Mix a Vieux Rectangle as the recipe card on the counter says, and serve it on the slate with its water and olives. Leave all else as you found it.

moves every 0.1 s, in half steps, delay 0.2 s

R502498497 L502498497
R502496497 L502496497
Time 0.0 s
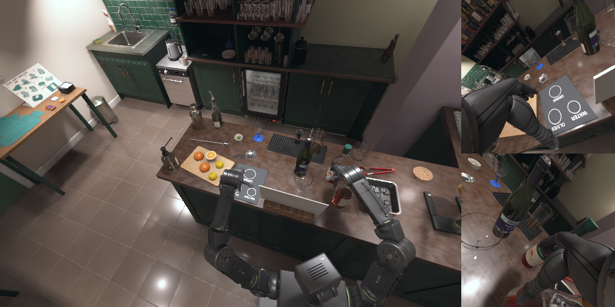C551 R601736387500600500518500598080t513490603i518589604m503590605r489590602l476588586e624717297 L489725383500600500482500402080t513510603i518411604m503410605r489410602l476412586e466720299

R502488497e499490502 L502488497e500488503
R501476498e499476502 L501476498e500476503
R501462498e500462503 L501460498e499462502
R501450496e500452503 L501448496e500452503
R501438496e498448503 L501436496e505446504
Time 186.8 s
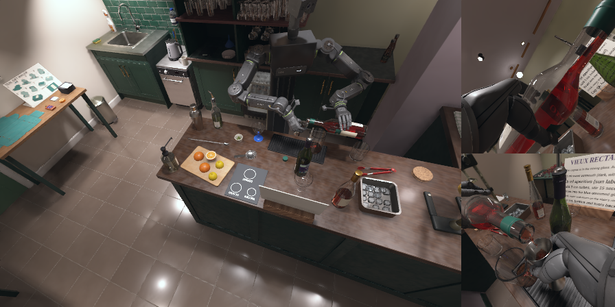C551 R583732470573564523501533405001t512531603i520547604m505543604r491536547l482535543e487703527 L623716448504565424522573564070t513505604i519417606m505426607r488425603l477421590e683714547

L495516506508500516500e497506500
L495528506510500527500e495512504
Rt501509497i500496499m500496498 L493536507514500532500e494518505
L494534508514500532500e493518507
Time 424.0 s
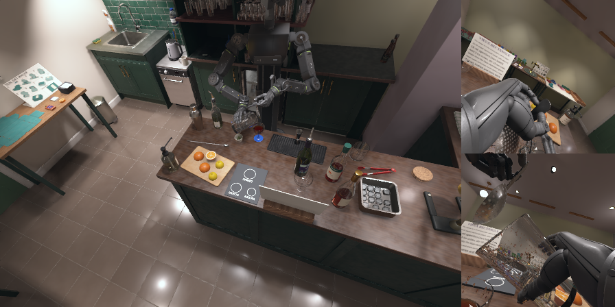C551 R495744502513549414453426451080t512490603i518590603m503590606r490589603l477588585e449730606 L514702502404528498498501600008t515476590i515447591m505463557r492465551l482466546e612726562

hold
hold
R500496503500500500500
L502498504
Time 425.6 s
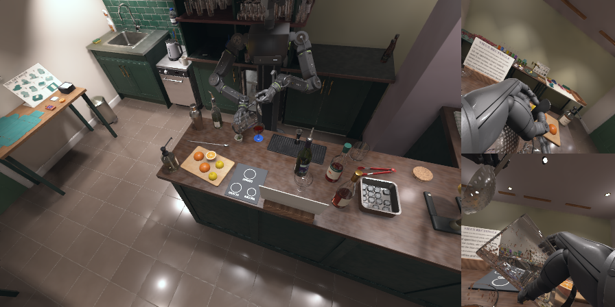C551 R495745502517548414447430451080t512491603i518590603m503590606r490589603l477588585e449730606 L515698502404529499499500600008t515476590i515447591m505463557r492465551l482466546e612725561

hold
hold
hold
Lt499498499
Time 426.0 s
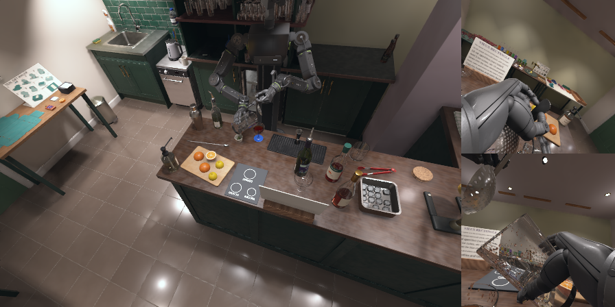C551 R495745502517548414447430451080t513490603i517590603m503590606r489589603l477588585e449730606 L515698502404529499499500600008t515476590i515447591m505463557r492465551l482466546e612725561

hold
hold
hold
hold
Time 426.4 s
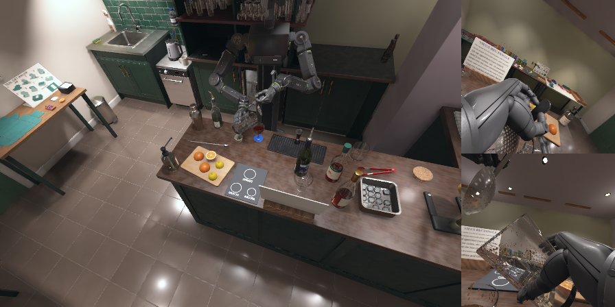C551 R495745502517548414447430451080t513490603i517590603m503590606r489589603l477588585e449730606 L515698502404529499499500600008t514476591i515447591m505463557r492465551l482466546e612725561

hold
hold
hold
hold
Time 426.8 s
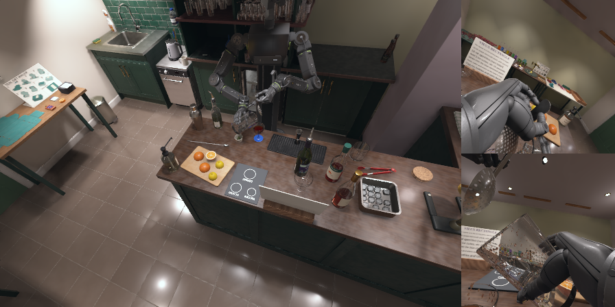C551 R495745502517548414447430451080t513490603i517590603m503590606r489589603l477588585e449730606 L515698502404529499499500600008t514476591i515447591m505463557r492465551l482466546e612725561

R500484510499500494500e492494497 L506490502499502502500
R501470518501502486500e487492501 L512480501499502504500
R504446532501502471500e483492510 L522462496500504510500
R507430545500502456500e483494517 L534446495501504516500
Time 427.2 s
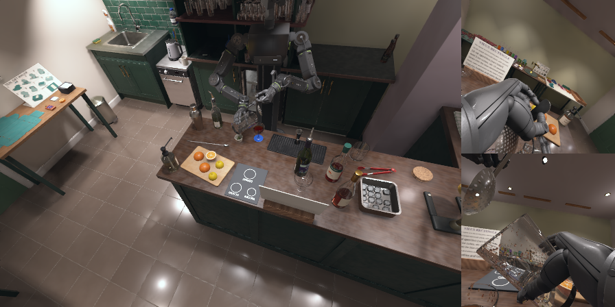C551 R495744502518547414446431451080t513490603i517590603m503590606r489589603l477588585e448730606 L516697502404528499499501600008t514476591i515447591m505463557r492465551l482466546e613724561

R514422552500502443500e486500519 L545428493500506520500
R523424554501502434500e495506516 L551416490500506524500
R528434550502502430500e505514514 L553414489500506524500
R530444544500502428500 L545424488501506523500
